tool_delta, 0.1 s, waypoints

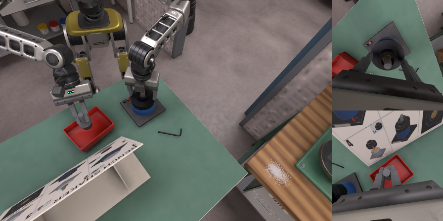R -226 617 297, 20 82 -54, -94 0 -35, 17. L -33 637 420, 0 100 0, 99 0 -16, 80. Camera 741, 8 87 48, 100 -9 0

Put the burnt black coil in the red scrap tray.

R479500531500500500483 L510501433500500499500
